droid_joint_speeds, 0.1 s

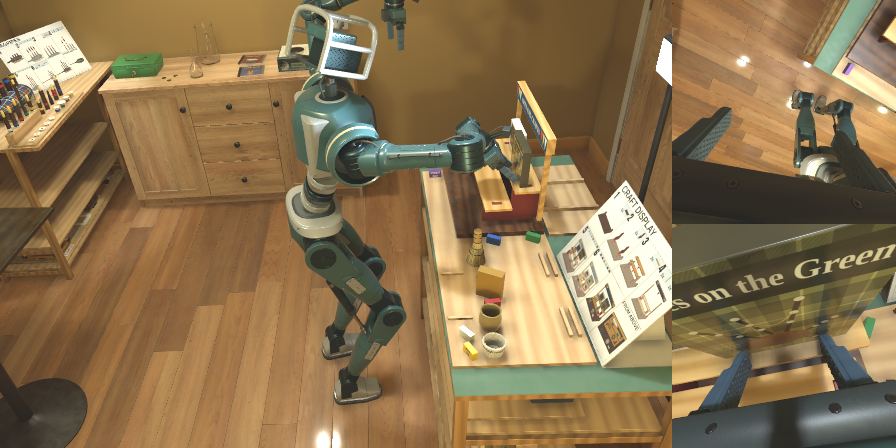R joints 107 40 -114 114 -126 74 97, 542 -185 993, 65 -17 -74, -25 -97 0, 76. L joints -2 132 32 96 138 -107 27, 332 334 1273, 0 0 -100, 0 -100 0, 110. Torso joints 390. Base. Camera -252 -1645 2014, 12 80 -59, 97 -21 -9

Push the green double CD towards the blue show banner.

[-0.04, -0.02, 0.02, -0.21, 0.03, -0.10, -0.16, 0.31, 0.00, 0.00, 0.00, 0.00, 0.00, 0.00, 0.00, 0.00, 0.000, 0.000, 0.000, 0.00]
